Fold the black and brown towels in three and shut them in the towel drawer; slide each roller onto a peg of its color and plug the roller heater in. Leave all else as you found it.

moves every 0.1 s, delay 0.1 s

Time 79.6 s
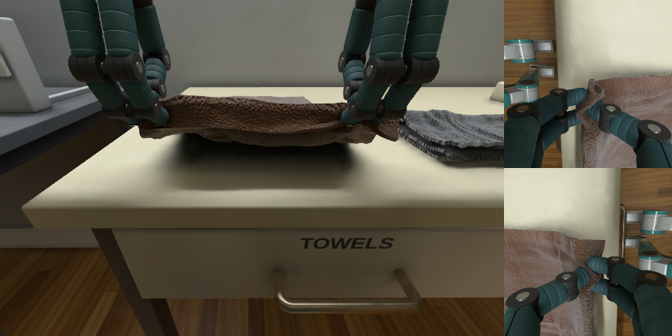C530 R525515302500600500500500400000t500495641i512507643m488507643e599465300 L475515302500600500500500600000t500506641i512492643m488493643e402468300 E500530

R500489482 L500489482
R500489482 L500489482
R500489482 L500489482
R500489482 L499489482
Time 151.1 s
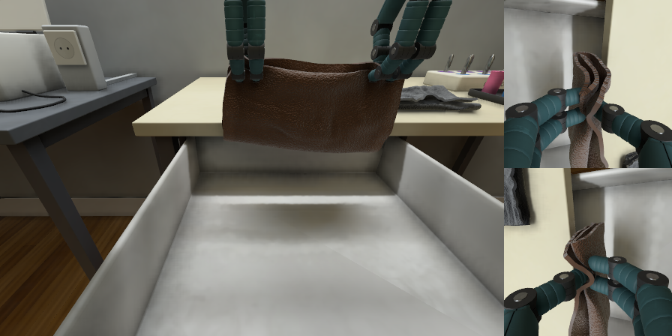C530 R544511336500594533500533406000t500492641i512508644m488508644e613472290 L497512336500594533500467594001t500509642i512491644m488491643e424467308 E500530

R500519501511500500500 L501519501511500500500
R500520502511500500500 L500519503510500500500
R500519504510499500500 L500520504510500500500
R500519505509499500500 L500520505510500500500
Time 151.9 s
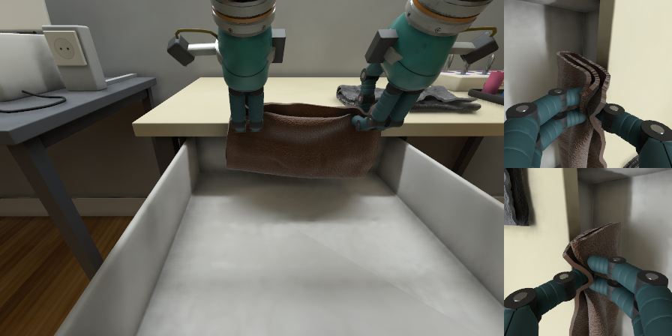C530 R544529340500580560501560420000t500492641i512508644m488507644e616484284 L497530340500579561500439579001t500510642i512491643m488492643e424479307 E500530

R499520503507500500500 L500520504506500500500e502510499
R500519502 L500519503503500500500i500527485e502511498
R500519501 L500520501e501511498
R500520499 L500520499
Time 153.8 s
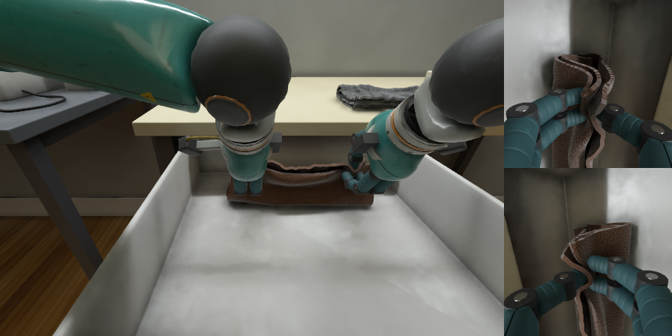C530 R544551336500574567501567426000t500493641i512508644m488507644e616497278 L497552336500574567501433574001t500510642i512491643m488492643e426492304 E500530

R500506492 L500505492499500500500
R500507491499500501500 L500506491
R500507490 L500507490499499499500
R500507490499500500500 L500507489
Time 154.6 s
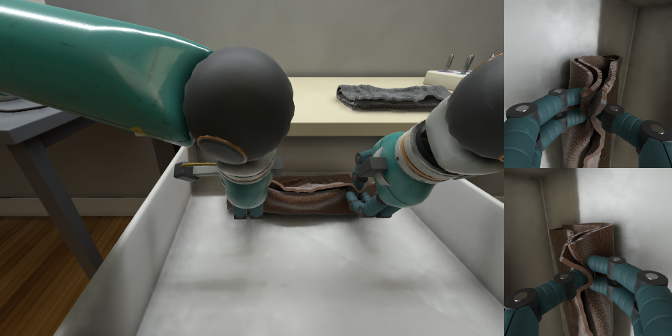C530 R544557327500577564500564423000t500493641i512508644m488507644e617500275 L498558327500576565500435576001t500510642i512491643m488492643e426497302 E500530

R500506489499500500500 L500506489498500500500
R500506489499500500500 L500506489
R500506489498500500500 L500506489499500500500
R500506489 L500506489498500500500
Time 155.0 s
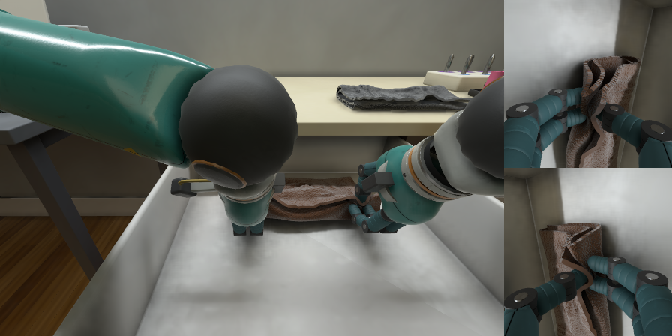C530 R544560322500578562500562422000t500493641i512508644m488507644e617502274 L497561323500578563500437578001t500510642i512491643m488492643e427500301 E500530

R500505491499500500500 L500504491
R500503494 L500503494
R500501497 L500502497
hold
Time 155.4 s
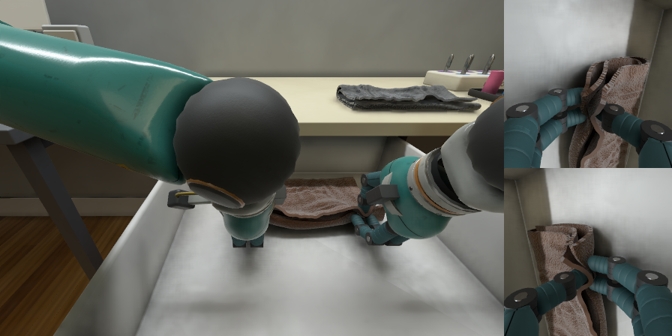C530 R544562320500579562500562421000t500493641i512508644m488507644e618503273 L498562320500579562500438579001t500510642i512491643m488492643e427501301 E500530

hold
R500501498 L500500499
R500501497
R500501495 L500501498
R500501494t500532476m500472483 L500501498
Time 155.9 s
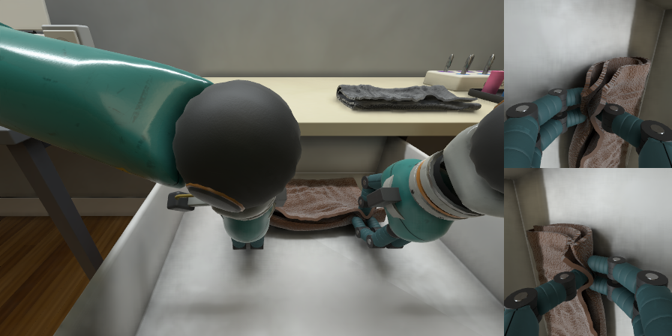C530 R544562319500579562500562421000t500493641i512508644m488507644e618504272 L498562319500579562500438578001t500510642i512491643m488492643e427501301 E500530

R500501493 L500500497
R500500493500501500500 L500500498499500500500
R500500494 L500501498
R499501496
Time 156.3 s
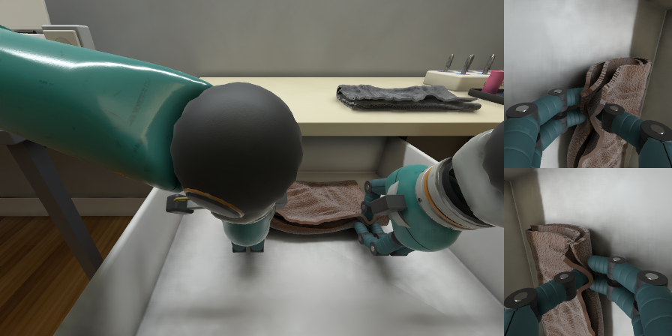C530 R544562316500579562500562421000t500493641i512508644m488507644e618504271 L498563318500579561500439579001t500510642i512491643m488492643e427502300 E500530

hold
hold
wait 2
L500499500
R500499499t500531477m500473484 Lt500468478i500526486m500525487
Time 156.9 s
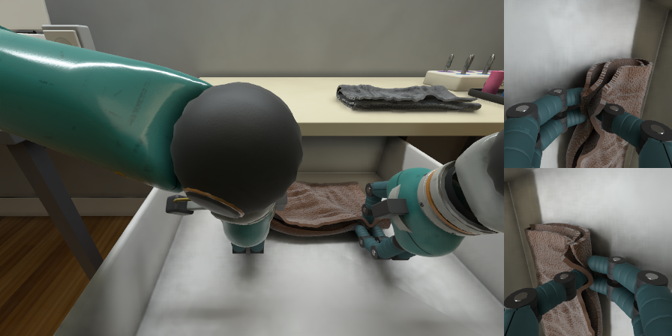C530 R544562315500579561500561421000t500493641i512508644m488507644e618505271 L498563318500579561500439579001t500510642i512491643m488492643e427502300 E500530

R500498499t500524485i500480489m500480489 L500498499t500472482i500522489m500521489e502493503
R501498500t500505498i500497498m500497498 Lt500475485i500519491m500518491e503490505
R501498500t500489503i500510502m500510502 L500498499500501500500t500482491i500513495m500512495
R500498499t500488504i500511503m500511503 L499498499t500498499i500499500m500499500
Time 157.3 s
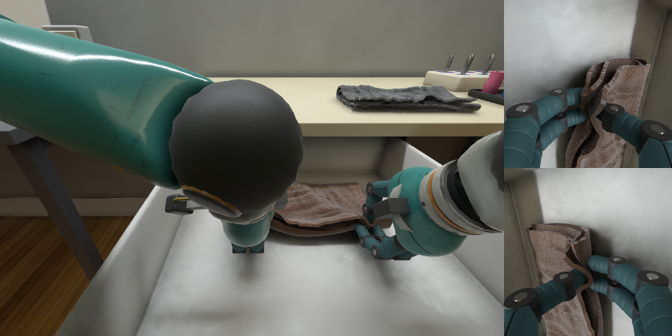C530 R544562315500579561500561421002t500491642i512511645m488510645e618505271 L498562318500579561500439579002t500510642i512491644m488491644e428499302 E500530

R500497499t500481504i500516502m500517502 L499498499t500512503i500487503m500487503
Rt500491502i500508501m500508501 L500498499t500510503i500489503m500490503
R500498500t500490500i500509500m500510500 L500498499501500500500t500519503i500482502m500482502
R500498500500499500500t500497500i500503500m500503500 L500498500t500507501i500494501m500494501
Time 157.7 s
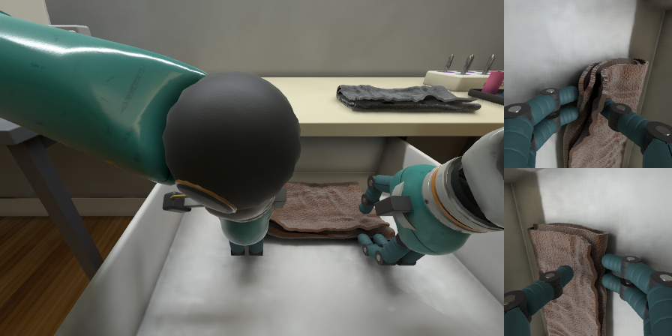C530 R544561314500579562500562421031t500475646i512523647m488523647e618504271 L497561317500579562500438579026t500522646i512479647m488479647e428499302 E500530

R500498499t500493500i500507500m500507500 L500498499t500510500i500490500m500490500
R500498499 L500498499
R500499498 L500499499
R500499498 L500499498
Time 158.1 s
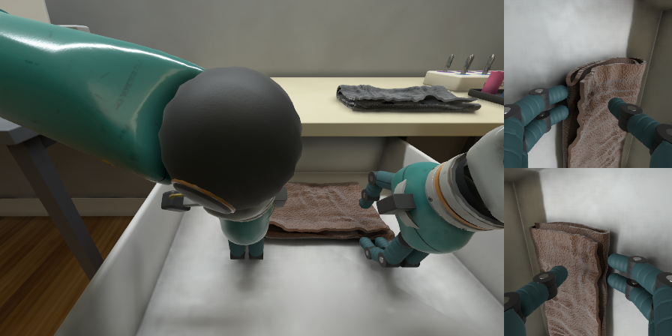C530 R544560314499579562500562421044t500469646i512530647m488530647e618504271 L497561317500578562500438578044t500531646i512470647m488470647e428499302 E500530

R500499498 Le503496502
R501499498 L500499498
L500499498e504492504
R500500499 Le505491505
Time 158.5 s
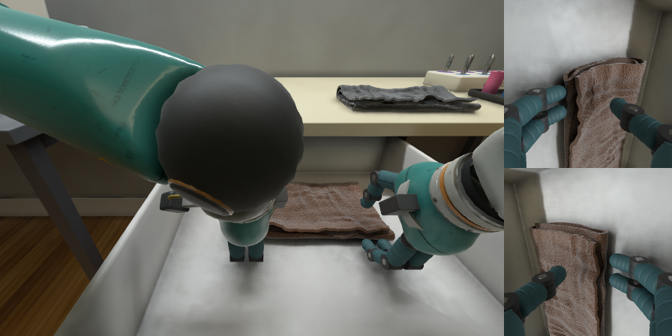C530 R544560313500579562500562421045t500468646i512530647m488530647e619504271 L497560316500578562500438578045t500532646i512469647m488469647e429497303 E500530

hold
hold
hold
R500499498499500500500 L500499498499500500500
R500497495498500500500 L500497495498500500500
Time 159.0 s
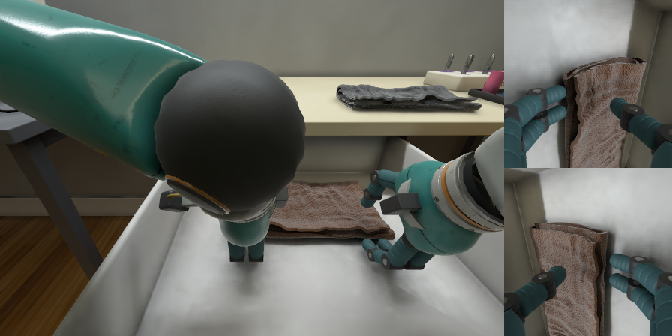C530 R544559313500579561500561421045t500468646i512530647m488530647e619503271 L497560316500579562500438579045t500532646i512469647m488469647e430495304 E500530

R499495493497501500500 L500495493496500500500
R499494492496501500500 L500494492495500500500
R499493492495500500500 L500493492495500501500
R500491493495500499500 L500492492495500501500
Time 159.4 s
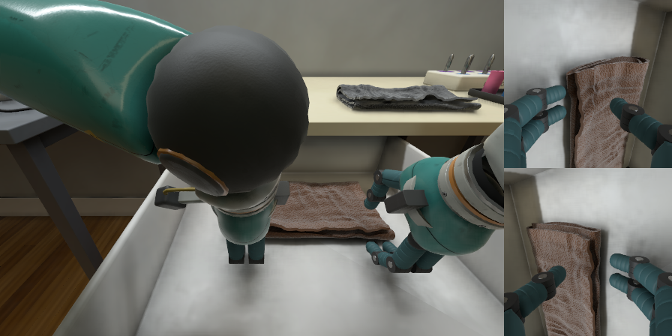C530 R544558310500581558499558419045t500468646i512530647m488530647e619503271 L497558313500582558500442582045t500532646i512469647m488469647e429494304 E500530

R500491494494500499500 L500491493494500500500
R500490496493500500500 L500490495493500500500
R500489497493500500500 L500489496492500500500
R500489497493500500500 L500489497493500500500
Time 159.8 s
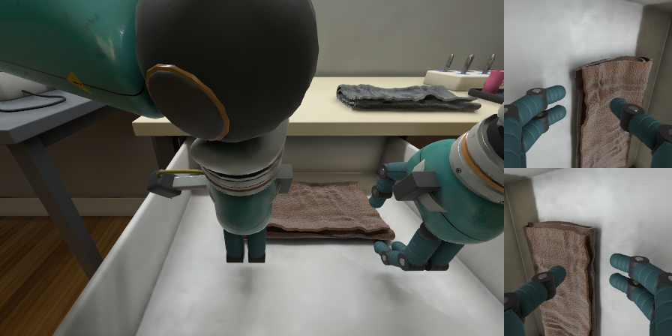C530 R544553307500587549500549413045t500468646i512530647m488530647e619499274 L498554310500587549500451587045t500532646i512469647m488469647e428491305 E500530

R500489497492500500500 L500488497493500500500
R500489497493500500500 L500489497493500500500e498489502
R500491498495500500500 L500492497495500500500
R500494498496500500500 L500494498496500500500
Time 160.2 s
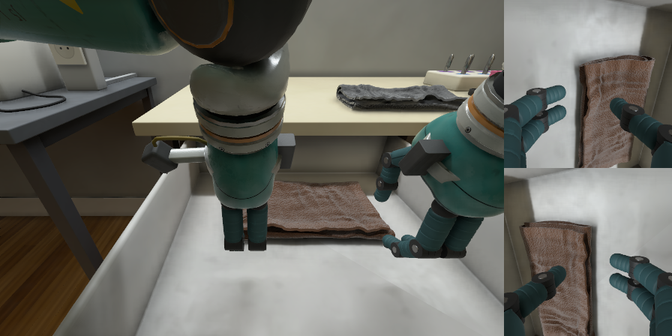C530 R544549306500591540500540409045t500468646i512530647m488530647e619495277 L497549308500592540500460592045t500532646i512469647m488469647e427488306 E500530

R500497499 L500497499
R500499500499501500500
hold
hold
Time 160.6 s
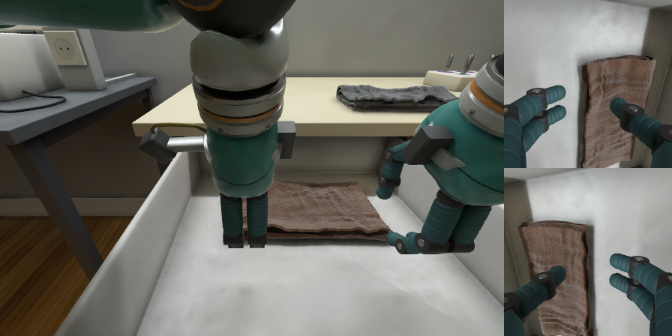C530 R544548305500593537499537407045t500468646i512530647m488530647e618494277 L498548308500593537500463593045t500532646i512469647m488469647e426487306 E500530

R498492503499500500500m500501500 L497492503499500500500
R496484507497499500500t500499500i500502500m500502500 L494483506497500500500t500501500i500499500m500499500
R492474511496499500500 L491473510496500500500
R490468513495500500500t500498500i500502500m500502500 L489467513495500500500t500502500i500498500m500498500
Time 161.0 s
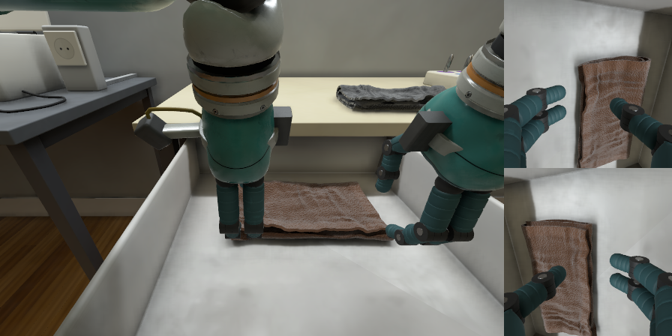C530 R543543307500594535500535406046t500468646i512531647m488531647e617490281 L496543309500594535500465594046t500532646i512469647m488469647e423483306 E500530

R489466516494500500500 L487464516494500500500
R489468519494500500500 L487467518494500500500
R487470523495500500500 L486470522495500500500
R486473527497500500500 L486474525e485479497
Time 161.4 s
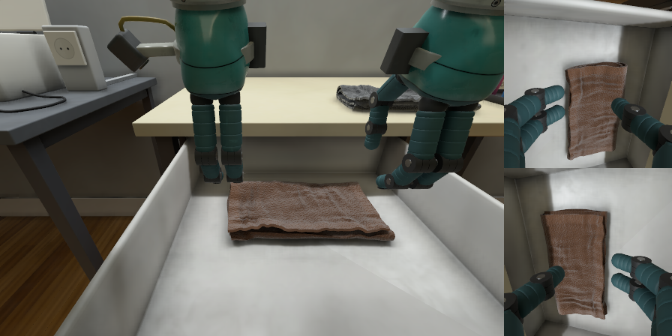C530 R538528314500596527500527404049t500467646i512532647m488532647e610483290 L490528316500596526500474596049t500533646i512467647m488468647e415473305 E500530

R486478530498500500500 L485478527498500500500
R486481532 L486480530
R486483534499500500500 L487484531499500500500
R486485536499500500500 L487486533499500500500
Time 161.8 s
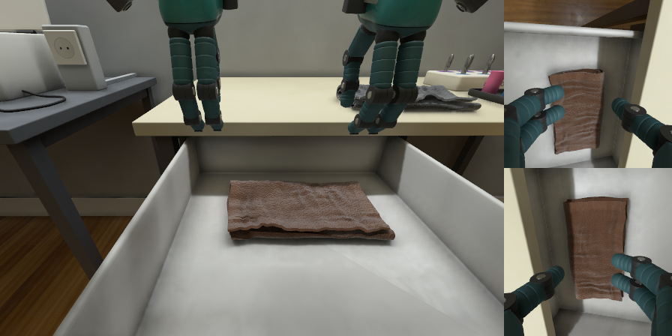C530 R532518327500597524500524403049t500467646i512532647m488533647e601479297 L484519328500597523500477597049t500534646i512467647m488468647e410466304 E500530

R488490538 L488490535
R491494539 L490493538
R493497540 L493497539
R493499540 L494499539
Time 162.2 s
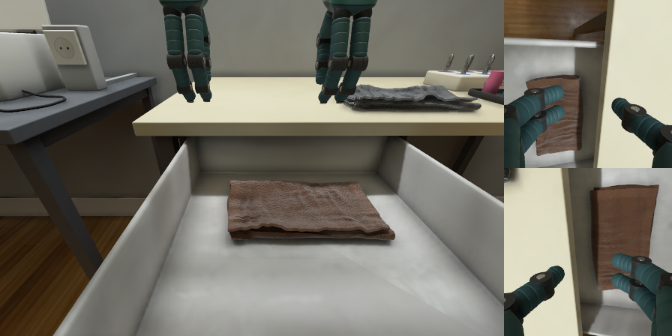C530 R527514344500597522500522403049t500467646i512532647m488533647e592476302 L479514344500598522500478598049t500534646i512467647m488468647e411465304 E500530

R493500540 L494501540
R494501538 L495501539
R496501531 L496501532
R497500522 L497501523
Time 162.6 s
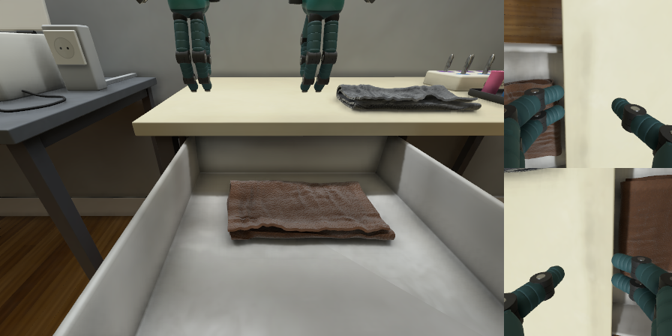C530 R524515361500598522500522402049t500467646i512532647m488533647e583474306 L477515361500598522500478598049t500534646i512467647m488468647e416465306 E500530

R499500512 L498500512
hold
R500500500500500500500
hold
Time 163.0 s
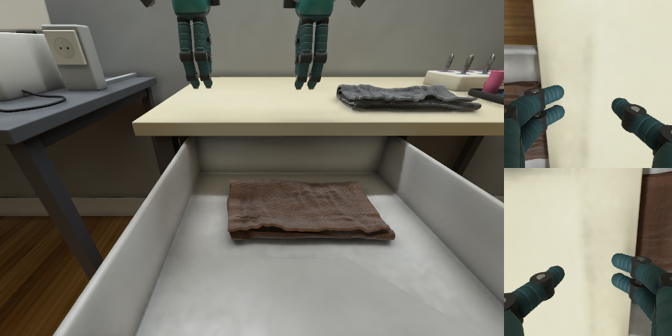C530 R523515365500597523500523403049t500467646i512532647m488533647e581474307 L476515365500597522500478597049t500534646i512467647m488468647e417465307 E500530

hold
hold
B500498500
B500495500
B500491500
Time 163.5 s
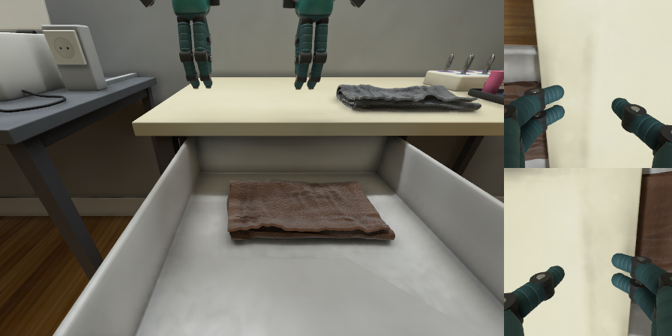C530 R523515365500597523500523403049t500467646i512532647m488533647e582474307 L476515365500597522500478597049t500534646i512467647m488468647e418465307 E500530

B500487500
B500483500
B500480500
B500477500
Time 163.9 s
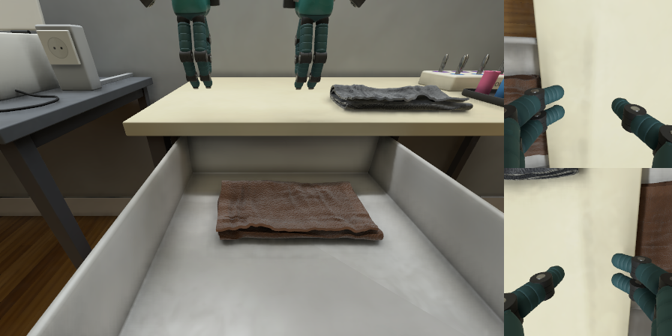C530 R523515365500597523500523403049t500467646i512532647m488533647e582474307 L476515365500597522500478597049t500534646i512467647m488468647e419465307 E500530

B500474500
B500472500
B500469500
B500467500
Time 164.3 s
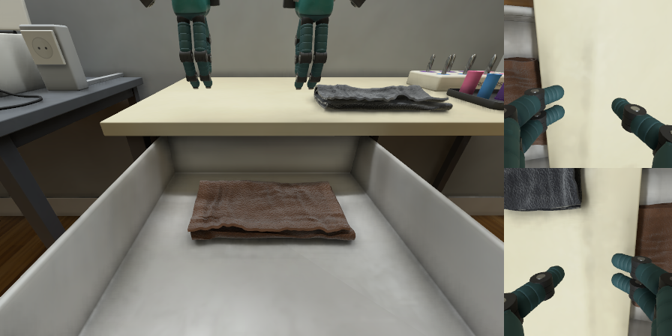C530 R523515365500597522500522403049t500467646i512532647m488533647e583474307 L476515365500597522500478597049t500534646i512467647m488468647e419465307 E500530

B500465500
B501464500
B501462500
B500462500
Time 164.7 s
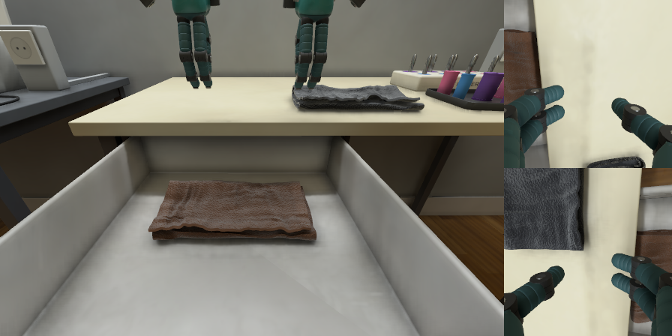C530 R523515365500597523500523403049t500467646i512532647m488533647e583474307 L476515365500597522500478597049t500534646i512467647m488468647e420465307 E500530

B500462500
B500462500
B500462500
B500463500
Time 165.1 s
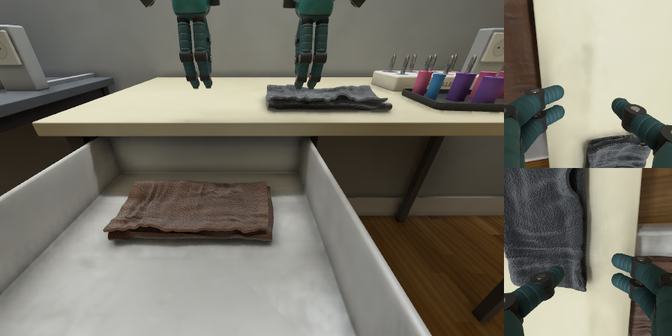C530 R523515365500597523500523403049t500467646i512532647m488533647e583474307 L476515365500597522500478597049t500534646i512467647m488468647e419465307 E500530

B501464500
B501465500
B500467500
B500470500
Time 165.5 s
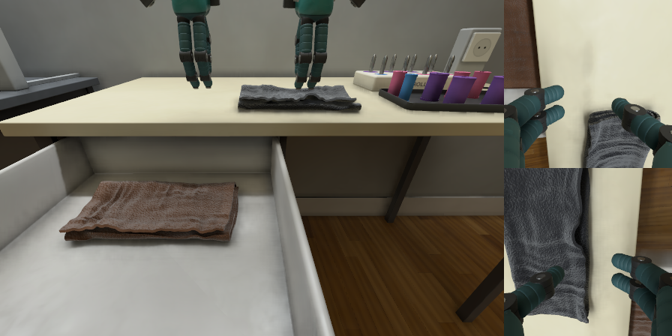C530 R523515365500597522500522403049t500467646i512532647m488533647e583474307 L476515365500597522500478597049t500534646i512467647m488468647e419465306 E500530

B500472500
B500475500
B500478500
B500482500
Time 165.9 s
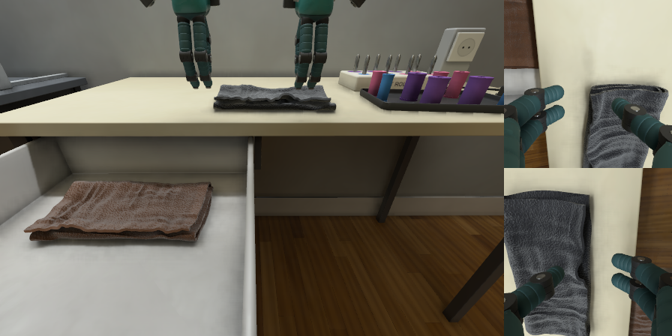C530 R523515365500597522500522403049t500467646i512532647m488533647e582474307 L476515365500597522500478597049t500534646i512467647m488468647e418465306 E500530

B500485500
B500488500
B500491500
hold
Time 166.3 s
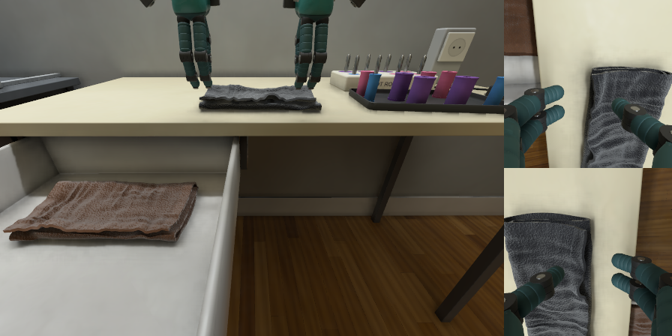C530 R523515365500597522500522403049t500467646i512532647m488533647e581474307 L476515365500597522500478597049t500534646i512467647m488468647e418465307 E500530

hold
hold
hold
hold
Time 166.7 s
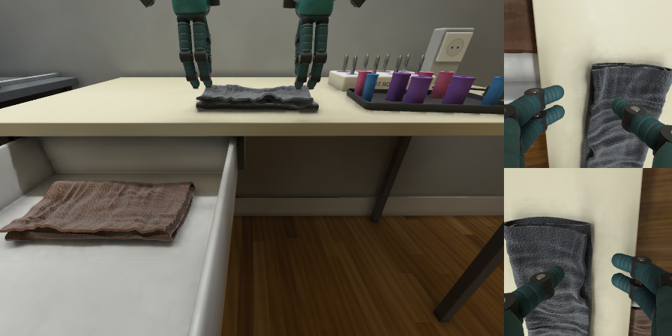C530 R523515365500597522500522403049t500467646i512532647m488533647e581474307 L476515365500597522500478597049t500534646i512467647m488468647e417465307 E500530

R501502502 L501502503
R500505505m500499500 L501505506i500501500
R500508508 L502508509
R501510510t500501500i500499500 L503510510t500499500m500501500
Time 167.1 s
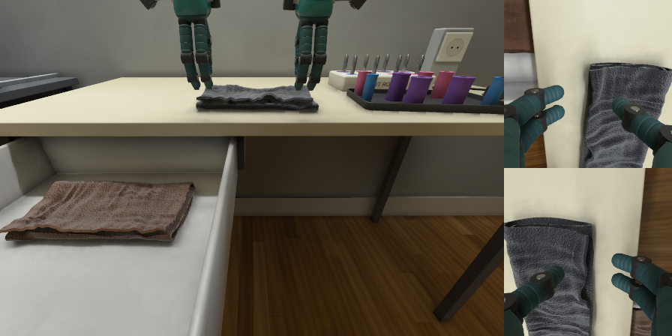C530 R524516367500597522500522403049t500467646i512532647m488532647e580475307 L476516367500597522500478597049t500534646i512467647m488468647e419466307 E500530

R501510510 L504511511
R500510510 L503511512i500501500
R500512508t500501500i500499500m500499500 L502512510t500499500m500501500
R501514506 L501514507
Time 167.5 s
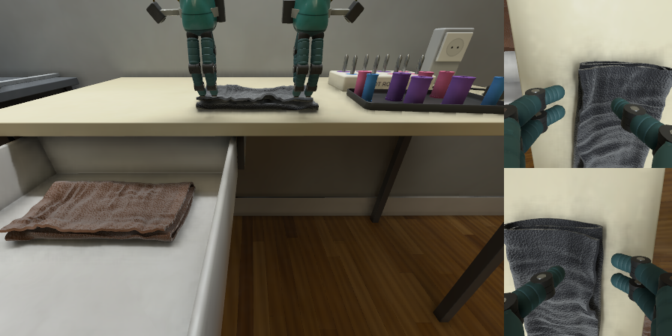C530 R524520371500597522500522403047t500467646i512532647m488532647e577476307 L477521372500598522500478598048t500533646i512468647m488468647e423468308 E500530

R501515503 L501516504
R500515501 L501515501
R500513500 L500512500
R500509500 L500509500
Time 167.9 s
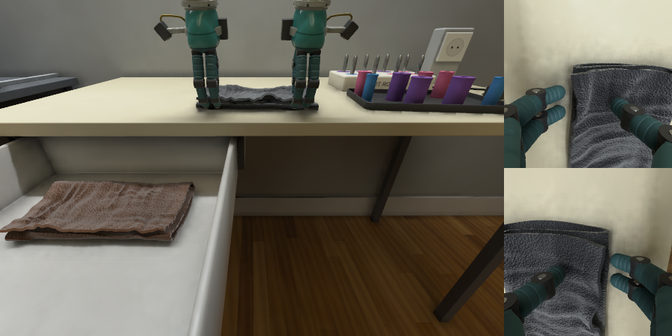C530 R524527372500597522500522403046t500468646i512531647m488531647e577479307 L478527373500597522500478597047t500532646i512469647m488469647e424472308 E500530

R500504500 L500505500
R500502500
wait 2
Li500499500
hold
Rm500501500
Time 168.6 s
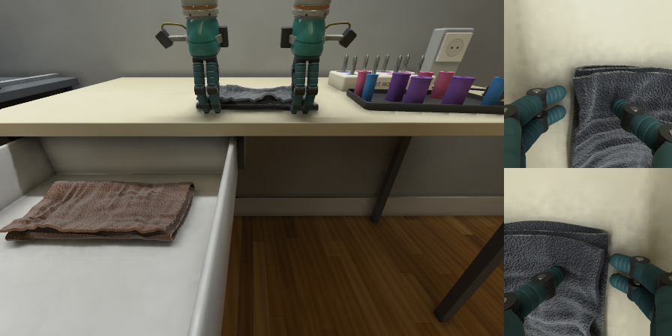C530 R524528372500597522500522403046t500468646i512531646m488531646e577480307 L478529373500597522500478597046t500532646i512469646m488469647e424472308 E500530

R500502501 L500502501
hold
R500503501
Rm500501501
hold
R500502500
Ri500501501m500502501
Li500499501
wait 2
Rt500508498i500494499m500495499 Lt500495499i500503500m500503499
R500503501t500524492i500482495m500482495 Lt500480495i500514497m500515497
Rt500537483i500470489m500470489 Lt500465485i500527491m500527491
Rt500532484i500473490m500472490 Lt500463481i500531488m500531488
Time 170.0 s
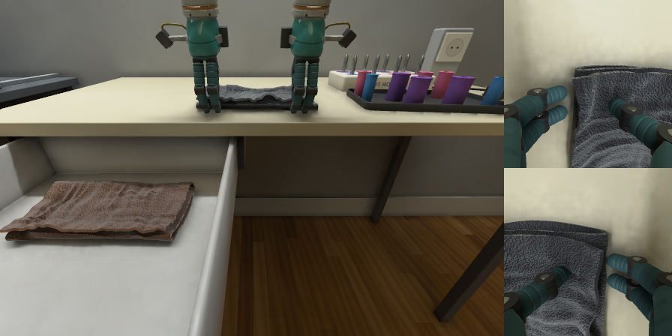C530 R524529372500597522500522403032t500476644i512525646m488525645e577480307 L478529373500598522500478598036t500526644i512473646m488473646e425472308 E500530

Rt500516493i500484495m500484495 L500500500t500516505i500490503m500490503
R500501500t500508499i500491499m500492499 L500501500t500529510i500481506m500481506
R500502500t500503501i500495500m500496500 L500501500t500532509i500478506m500478506
R500503501t500499503i500499501m500499501 Lt500522504i500491502m500491502
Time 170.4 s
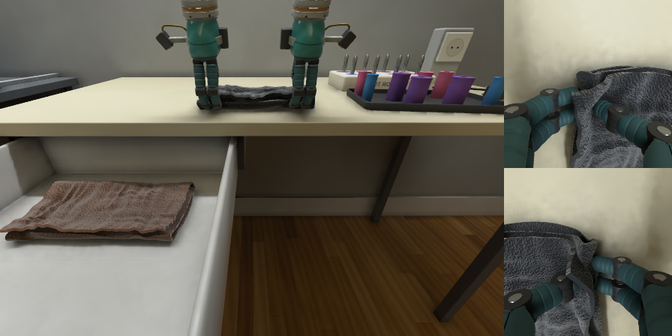C530 R524529372500597523500523403003t500492639i512512643m488511643e577480307 L478529373500597523500477597033t500526645i512477646m488476646e424472308 E500530

R501503501t500496503i500500501m500501502 Lt500513501
Rt500495503i500501501m500501502 Lt500497499
R500503500t500495503i500501501m500501501 Lt500490498
Rm500502501 Lt500488498i500497500m500498500
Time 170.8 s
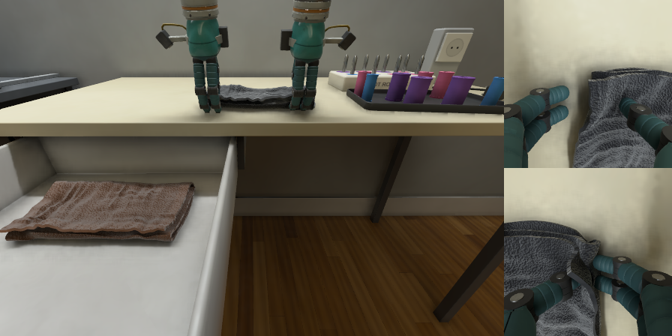C530 R524529373500597523500523403007t500489642i512513645m488512645e577480307 L478529374500597523500477597049t500539647i512473647m488472647e424472308 E500530

Rt500496502i500501501 L500503500t500493499
hold
Rt500496502i500501500m500503501 Lt500495500i500502500m500503500
Rt500493502i500505500m500506501 Lt500489497i500508498m500508498
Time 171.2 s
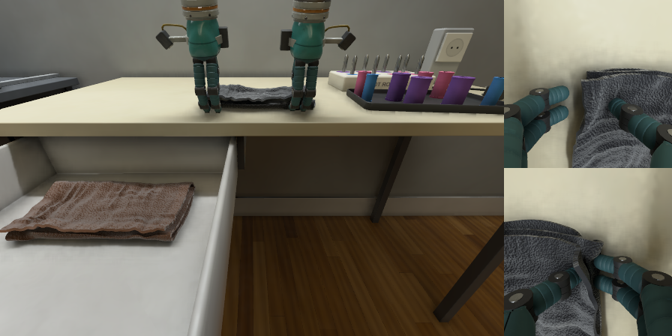C530 R524529373500597523500523403010t500487643i512514646m488514645e577480307 L478529374500597523500477597040t500530645i512473646m488472646e425472308 E500530

Rt500489502i500509500m500509501 Lt500474490i500520494m500521494
Rt500488502i500509501m500509501 Lt500462479i500532487m500532487
Rt500490502i500509501m500510501 L500501500t500507503i500495502m500496502
Rt500492502i500508502m500509502 L500502500t500521508i500485505m500485505
